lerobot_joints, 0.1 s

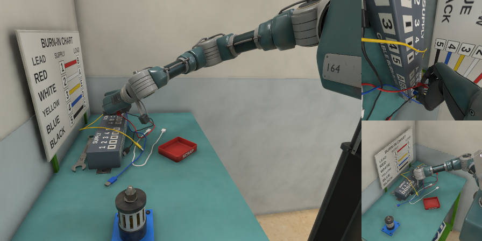R joints 62 53 -82 88 15 -75 23, 617 -402 907, -1 -82 -58, 98 10 -16, 2, tips 17 34 106, 18 57 109, 7 45 63, -10 43 56, -22 42 51. Torso joints 737. Base. Camera 516 368 1194, -17 -91 -39, -98 17 4
{"j1.pos": 62.3, "j2.pos": 53.2, "j3.pos": -82.2, "j4.pos": 88.3, "j5.pos": 15.0, "j6.pos": -74.8, "j7.pos": 23.3, "grip.pos": 2, "thumb_x.pos": 17.5, "thumb_y.pos": 34.3, "thumb_z.pos": 106.3, "index_x.pos": 18.3, "index_y.pos": 57.2, "index_z.pos": 108.6, "middle_x.pos": 6.6, "middle_y.pos": 45.1, "middle_z.pos": 62.9, "ring_x.pos": -10.3, "ring_y.pos": 43.0, "ring_z.pos": 55.7, "little_x.pos": -22.0, "little_y.pos": 42.1, "little_z.pos": 50.9, "t1.pos": 737.4, "forward.pos": 0.0, "left.pos": 0.0, "turn_left.pos": 0.0}

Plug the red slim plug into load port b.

{"j1.pos": 62.5, "j2.pos": 53.3, "j3.pos": -83.1, "j4.pos": 88.5, "j5.pos": 14.4, "j6.pos": -74.6, "j7.pos": 24.4, "grip.pos": 0, "thumb_x.pos": 19.6, "thumb_y.pos": 50.7, "thumb_z.pos": 96.9, "index_x.pos": 22.2, "index_y.pos": 40.4, "index_z.pos": 97.5, "middle_x.pos": 6.6, "middle_y.pos": 44.9, "middle_z.pos": 63.3, "ring_x.pos": -10.6, "ring_y.pos": 42.4, "ring_z.pos": 56.1, "little_x.pos": -21.3, "little_y.pos": 41.2, "little_z.pos": 51.5, "t1.pos": 737.2, "forward.pos": 0.0, "left.pos": 0.0, "turn_left.pos": 0.0}
